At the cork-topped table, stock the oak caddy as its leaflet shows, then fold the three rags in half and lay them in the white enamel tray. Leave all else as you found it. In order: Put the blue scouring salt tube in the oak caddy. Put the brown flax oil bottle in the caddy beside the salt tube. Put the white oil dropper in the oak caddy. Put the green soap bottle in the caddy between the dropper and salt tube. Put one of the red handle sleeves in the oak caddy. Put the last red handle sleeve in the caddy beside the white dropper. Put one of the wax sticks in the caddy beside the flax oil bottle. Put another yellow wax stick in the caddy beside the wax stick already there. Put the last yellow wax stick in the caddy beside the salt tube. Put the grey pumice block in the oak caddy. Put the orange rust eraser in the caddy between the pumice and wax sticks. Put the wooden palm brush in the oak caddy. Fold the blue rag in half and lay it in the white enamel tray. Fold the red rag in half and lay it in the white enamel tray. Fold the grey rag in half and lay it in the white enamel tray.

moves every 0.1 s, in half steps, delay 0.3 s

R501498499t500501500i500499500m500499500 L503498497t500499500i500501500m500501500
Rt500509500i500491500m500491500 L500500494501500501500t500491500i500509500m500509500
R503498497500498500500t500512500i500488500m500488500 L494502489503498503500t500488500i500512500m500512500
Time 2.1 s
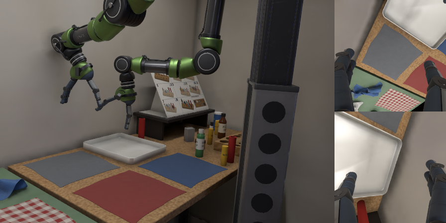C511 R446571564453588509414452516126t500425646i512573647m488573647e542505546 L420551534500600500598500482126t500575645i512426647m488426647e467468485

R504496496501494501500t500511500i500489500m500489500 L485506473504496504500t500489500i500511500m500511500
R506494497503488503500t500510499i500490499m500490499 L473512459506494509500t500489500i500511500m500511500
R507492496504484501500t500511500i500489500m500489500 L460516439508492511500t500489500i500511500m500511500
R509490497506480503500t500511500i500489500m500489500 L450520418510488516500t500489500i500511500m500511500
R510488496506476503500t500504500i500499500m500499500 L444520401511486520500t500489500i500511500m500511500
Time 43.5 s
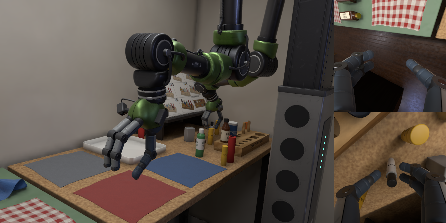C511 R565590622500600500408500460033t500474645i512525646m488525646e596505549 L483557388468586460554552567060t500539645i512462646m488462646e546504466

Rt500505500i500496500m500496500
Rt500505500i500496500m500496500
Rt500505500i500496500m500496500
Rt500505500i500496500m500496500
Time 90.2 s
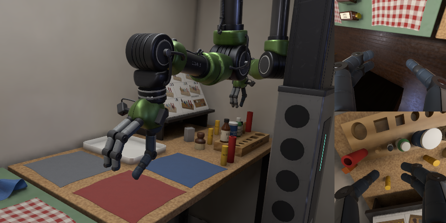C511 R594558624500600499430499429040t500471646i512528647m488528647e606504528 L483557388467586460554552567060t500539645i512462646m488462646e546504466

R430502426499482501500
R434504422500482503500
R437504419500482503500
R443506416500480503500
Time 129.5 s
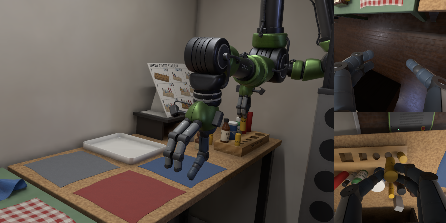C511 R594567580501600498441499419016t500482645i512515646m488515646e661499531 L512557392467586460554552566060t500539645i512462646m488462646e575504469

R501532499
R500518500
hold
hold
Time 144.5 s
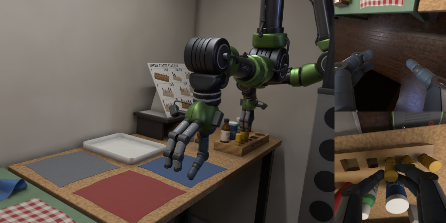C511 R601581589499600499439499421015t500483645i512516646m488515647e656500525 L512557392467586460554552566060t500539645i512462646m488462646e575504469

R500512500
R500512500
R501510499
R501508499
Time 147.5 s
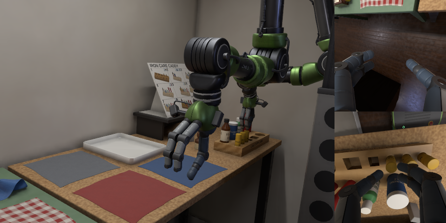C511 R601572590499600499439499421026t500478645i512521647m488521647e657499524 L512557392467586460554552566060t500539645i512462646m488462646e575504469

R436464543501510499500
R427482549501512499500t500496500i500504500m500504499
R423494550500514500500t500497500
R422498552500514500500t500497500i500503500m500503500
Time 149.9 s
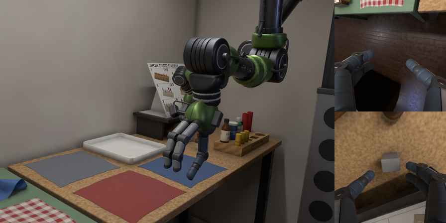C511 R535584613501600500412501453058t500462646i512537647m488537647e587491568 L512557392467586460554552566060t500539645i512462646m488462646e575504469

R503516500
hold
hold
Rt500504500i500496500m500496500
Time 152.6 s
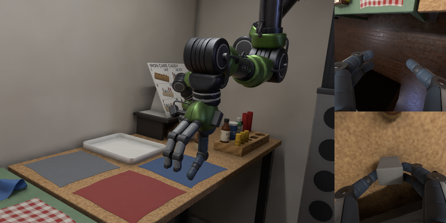C511 R535584613500600500412500453039t500472645i512528647m488528646e588491568 L512557392467586460554552566060t500539645i512462646m488462646e575504469

R547418502500496500500
R561428505500494500500
R573440506500490500500
R583450508500490500500
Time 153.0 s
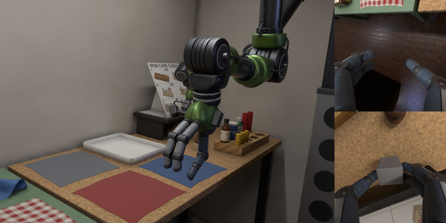C511 R539572613500600500412500452039t500472645i512528647m488528646e598497563 L512557392467586460554552566060t500539645i512462646m488462646e575504469

R588456506499488499500
R590460506499488499500
R589462508501486499500
R590462506501486499500
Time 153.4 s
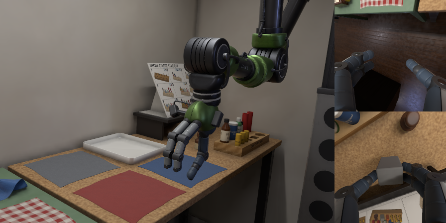C511 R553562614500600500415500447039t500472645i512528647m488528646e609502558 L512557392467586460554552566060t500539645i512462646m488462646e575504469

R590464506501484499500
R590466504499484499500
R593470501499484499500
R595474499500484500500
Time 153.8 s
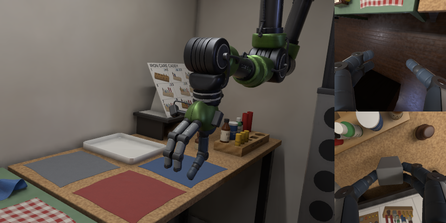C511 R566557615500600500419500441039t500472645i512528647m488528646e620504552 L512557392467586460554552566060t500539645i512462646m488462646e575504469

R596480495500484500500
R596486492501484499500
R596490490501484499500
R596494487501484499500
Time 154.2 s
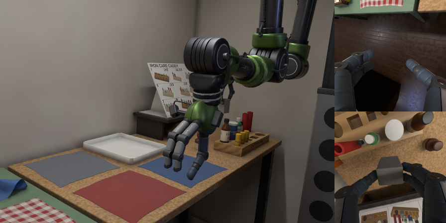C511 R581553616500600499425499434039t500472645i512528647m488528646e630505545 L512557392467586460554552566060t500539645i512462646m488462646e575504469

R595496485500486500500
R595498485500486500500
R595502485500488500500
R595508485501488499500
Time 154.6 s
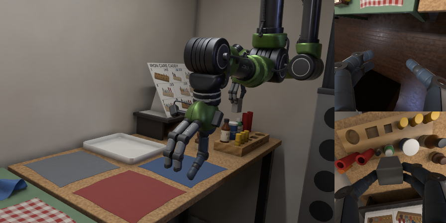C511 R596551614500600500431500427039t500472645i512528647m488528646e639504535 L512557392467586460554552566060t500539645i512462646m488462646e575504469

R585526487
R571546489501494499500
R548568492
R528582495
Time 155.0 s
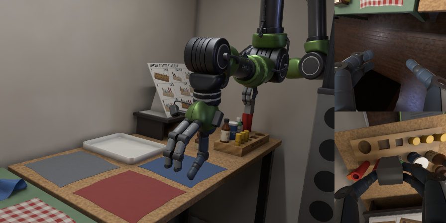C511 R611553612500600500436500423039t500472645i512528647m488528646e643502524 L512557392467586460554552566060t500539645i512462646m488462646e575504469

R511592497
R506592500
R503582500
R501568499
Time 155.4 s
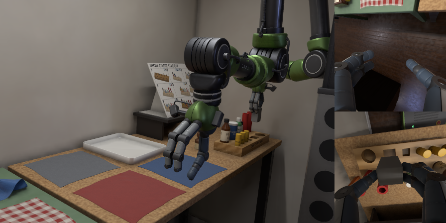C511 R618567611501600499437500422039t500472645i512528647m488528646e642501520 L512557392467586460554552566060t500539645i512462646m488462646e575504469

R501550499
R501532499
R500518500
hold
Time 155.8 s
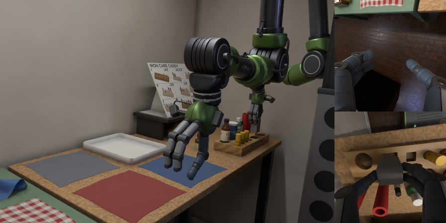C511 R618577611501600500437500422039t500472645i512528647m488528646e642502521 L512557392467586460554552566060t500539645i512462646m488462646e575504469

R500502500
hold
hold
R501498499500498500500
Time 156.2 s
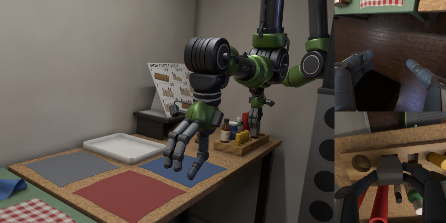C511 R618580611501600500437500422039t500472645i512528647m488528646e642502522 L512557392467586460554552566060t500539645i512462646m488462646e575504469

R503500500
R503502500499498501500
R501504501497498500500
R500504500
R500504500
R501506499
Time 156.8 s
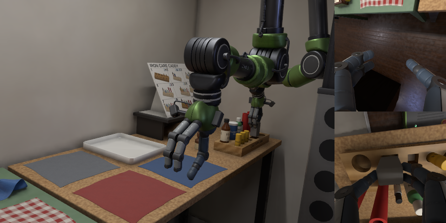C511 R618580611500600499438500421039t500472645i512528647m488528646e641502522 L512557392467586460554552566060t500539645i512462646m488462646e575504469

R503510500
R501512499
R500512500
R500512500
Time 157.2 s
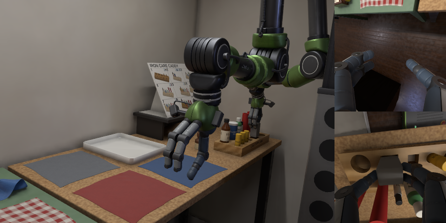C511 R618581611501600499439499421039t500472645i512528647m488528646e641502522 L512557392467586460554552566060t500539645i512462646m488462646e575504469

R500512500
R501514499
R501514499
R500514500
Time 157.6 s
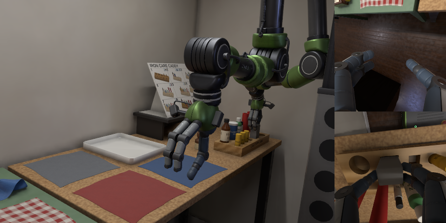C511 R618583611501600499439499421039t500472645i512528647m488528646e641502523 L512557392467586460554552566060t500539645i512462646m488462646e575504469

R500512500
R500512500
R501512499
R503512500
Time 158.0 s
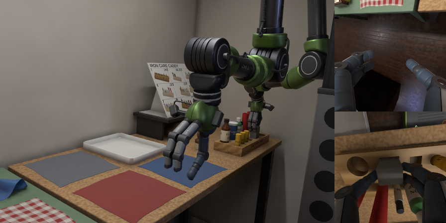C511 R618586611501600499439499421039t500472645i512528647m488528646e640502524 L512557392467586460554552566060t500539645i512462646m488462646e575504469

R503512500
R500510500
R500508500
R500506500
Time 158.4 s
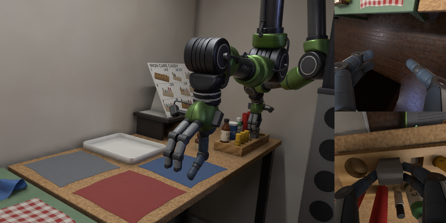C511 R618588611501600499439499421039t500472645i512528647m488528646e640503524 L512557392467586460554552566060t500539645i512462646m488462646e575504469

hold
R501504499
hold
hold
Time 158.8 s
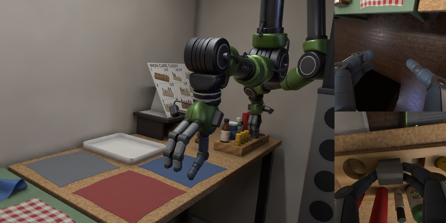C511 R618589611501600499439499421039t500472645i512528647m488528646e640503525 L512557392467586460554552566060t500539645i512462646m488462646e575504469

hold
Rt500506499i500494499m500495499
Rt500501500i500500501m500500501
Rt500499500i500502500m500502500
Rt500498500i500503500m500503500
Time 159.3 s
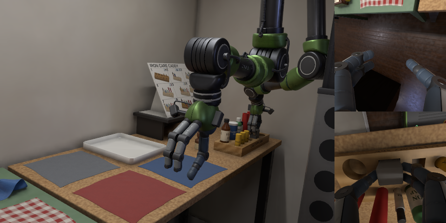C511 R618589611501600499439499421041t500470645i512529647m488529647e640503525 L512557392467586460554552566060t500539645i512462646m488462646e575504469

Rt500496500i500504500m500504500
Rt500494500i500505500m500505500
hold
Rt500497500m500503500
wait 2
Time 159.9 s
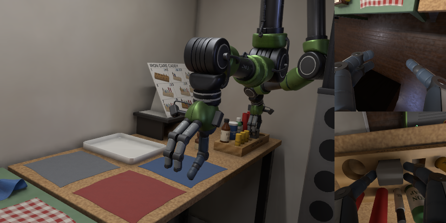C511 R618589611501600499439499421051t500465645i512533647m488533647e640503525 L512557392467586460554552566060t500539645i512462646m488462646e575504469

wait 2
R501494501
R501486501499498501500
R500470500
R501454499
R501434499500500500500
R501420499
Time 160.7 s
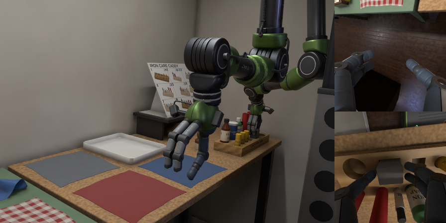C511 R618588611500600498439499421053t500464645i512534647m488535647e640503524 L512557392467586460554552566060t500539645i512462646m488462646e575504469

R500410500
R500406503
R500408514500502500500
R498416527500506500500t500501500
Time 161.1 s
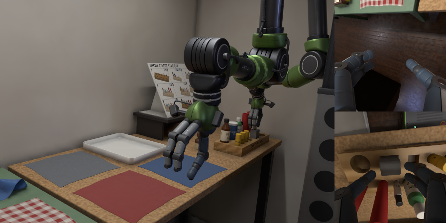C511 R618578611500600498439499421053t500464645i512534647m488535647e641502521 L512557392467586460554552566060t500539645i512462646m488462646e575504469

R497436542499516501500
R495458552499528504500i500499500m500499500
R494476559499536504500t500501500
R494488562499542504500
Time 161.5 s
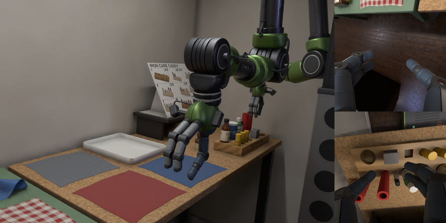C511 R618563614500600499438499422053t500464645i512534647m488535647e640502523 L512557392467586460554552566060t500539645i512462646m488462646e575504469

R494494559499542504500t500504499i500496499m500497499
R495498558499542504500t500502500i500498500m500498500
R497498554499542504500t500503500i500497500m500497500
R495498552499542504500t500501500i500499500
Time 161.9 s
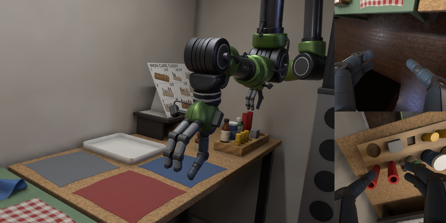C511 R616559623497600498424497436051t500465645i512534647m488534647e635505534 L512557392467586460554552566060t500539645i512462646m488462646e575504469

R497498548500542506500t500503500i500497500m500498500
R498498547500542506500t500500501i500499500m500500501
R501500547500542506500m500499500
R501500547500542503500t500501500i500499500
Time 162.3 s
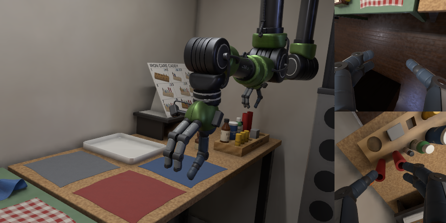C511 R615559632494600498411494456046t500468645i512531647m488531646e631505545 L512557392467586460554552566060t500539645i512462646m488462646e575504469

R504500547500542503500t500501500i500499500
R505500545499542504500
R508500545500542506500t500501500m500499500
R511502545500542506500
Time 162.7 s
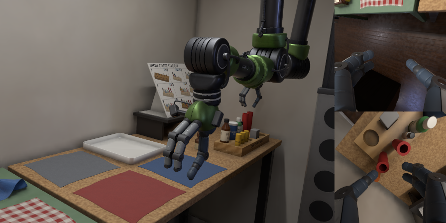C511 R615559640491600500403491478044t500469646i512529647m488530647e628505555 L512557392467586460554552566060t500539645i512462646m488462646e575504469

R514502548499542504500
R515502550499540504500
R519504554499542504500
R521506555500542506500
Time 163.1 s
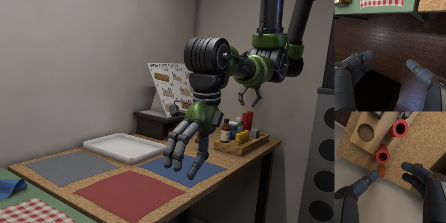C511 R616559648488599502401488502042t500470646i512529647m488530646e626503564 L512557392467586460554552566060t500539645i512462646m488462646e575504469

R522512557500542506500
R522522554501540504500
R519542545500530503500
R515562533
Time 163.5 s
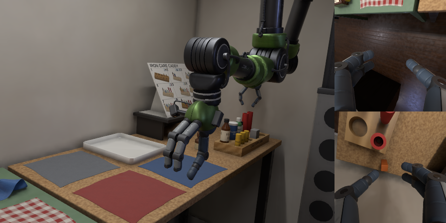C511 R619560657487599504404486525042t500470646i512529647m488529646e625500575 L512557392467586460554552566060t500539645i512462646m488462646e575504469

R511580520
R507588507
R504592499
R503590494
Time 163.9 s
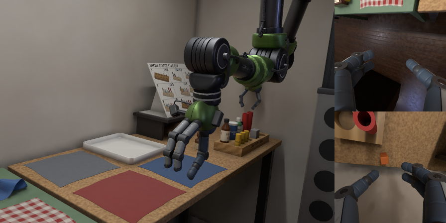C511 R621568664486599506410485540042t500470646i512529647m488529646e625496584 L512557392467586460554552566060t500539645i512462646m488462646e575504469

R503580494
R503566497
R503548497
R503532497
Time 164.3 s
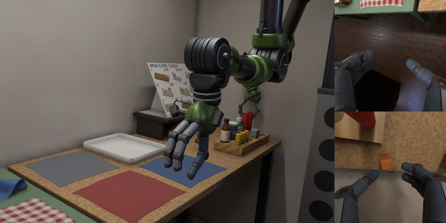C511 R622585665486599506410485540042t500470646i512529647m488529646e625493590 L512557392467586460554552566060t500539645i512462646m488462646e575504469

R501516496
hold
hold
Rt500505500i500496500m500496500
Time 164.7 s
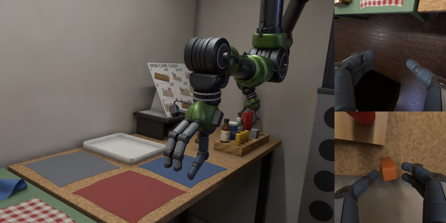C511 R622592665486599506410484540042t500470646i512529647m488529646e624491594 L512557392467586460554552566060t500539645i512462646m488462646e575504469

Ri500495500m500495500
R501498499500502500500t500505500i500495500m500495500
Rt500505500i500495500m500495500
Rt500505500i500495500m500495500
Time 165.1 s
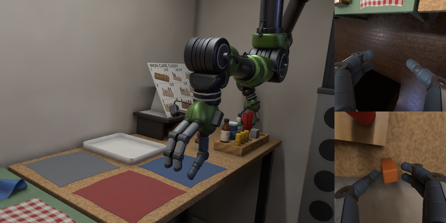C511 R622592665486599506410484540036t500473646i512526647m488527646e624491594 L512557392467586460554552566060t500539645i512462646m488462646e575504469

R500498497t500505500i500495500m500495500
Rt500505500i500495500m500495500
Rt500501500i500495500m500495500
Rt500503498i500498499m500498499
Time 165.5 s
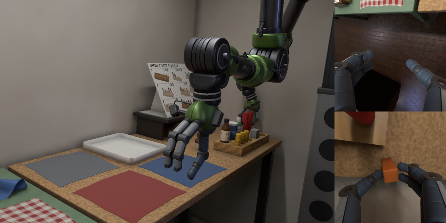C511 R622592665486599506410485541025t500479646i512521647m488521646e624490594 L512557392467586460554552566060t500539645i512462646m488462646e575504469

Rt500508497i500496498m500496498
Rt500513495i500493497m500494497
Rm500493498
hold
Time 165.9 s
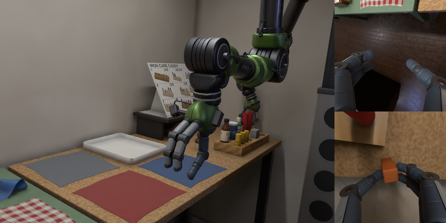C511 R622592665486599506410485541023t500479645i512519647m488519646e624491594 L512557392467586460554552566060t500539645i512462646m488462646e575504469

Rt500510497i500492498m500492498
hold
Ri500492497
hold
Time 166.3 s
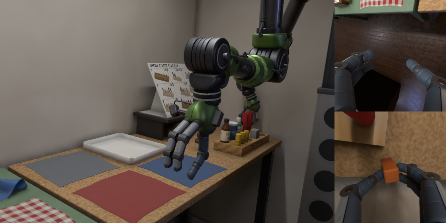C511 R622592665486599506410484541021t500481645i512519646m488520646e624491594 L512557392467586460554552566060t500539645i512462646m488462646e575504469

hold
R501492499
R501484499
R499470499
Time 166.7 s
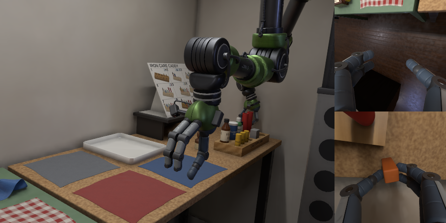C511 R622592665486599506410484541021t500481645i512519646m488520646e624491594 L512557392467586460554552566060t500539645i512462646m488462646e575504469

R499454499
R499434499
R499418499
R497408500
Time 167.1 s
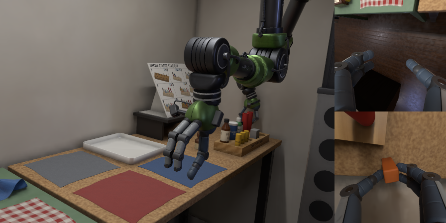C511 R622588665486599506410484541021t500481645i512519646m488520646e625492592 L512557392467586460554552566060t500539645i512462646m488462646e575504469

R497404500
R499404499
R497404494500498500500
R497408480500496500500
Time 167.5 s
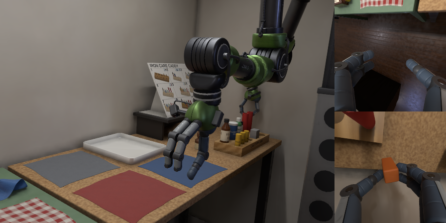C511 R622575665486599506410484541021t500481645i512519646m488520646e625495586 L512557392467586460554552566060t500539645i512462646m488462646e575504469

R495416463500492500500
R492430443499482501500
R491446428499472501500
R489462418499466501500
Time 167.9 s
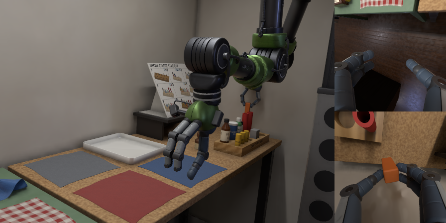C511 R621558662486599506409484538021t500481645i512519646m488520646e626498581 L512557392467585460554552566060t500539645i512462646m488462646e575504469

R489474415499462501500
R489482418500460500500
R491486422500458500500
R492490426500458500500
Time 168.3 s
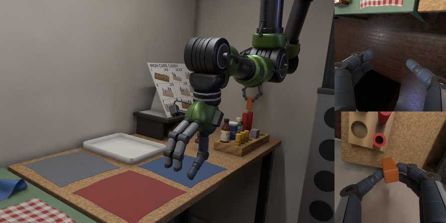C511 R619552651484599503404484523021t500481645i512519646m488520646e627502568 L512557392467586460554552566060t500539645i512462646m488462646e575504469

R492494429497458500500
R491496431497458500500
R489498432499458501500
R489500432500458500500
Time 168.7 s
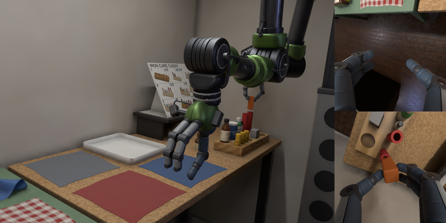C511 R618551639484599500401484500021t500481645i512519646m488520646e628504556 L512557392467586460554552566060t500539645i512462646m488462646e575504469

R489502432500458500500
R488504431500458500500
R489504429499458501500
R487506426499458501500
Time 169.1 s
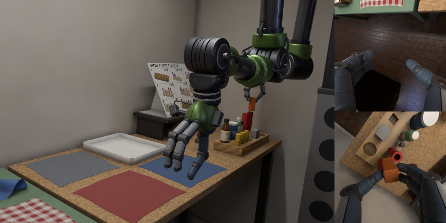C511 R616551628485599495404484477021t500481645i512519646m488520646e631505544 L512557392467586460554552566060t500539645i512462646m488462646e575504469

R487510424499458501500
R485514425499458501500
R485520428499458501500
R482528436499458501500
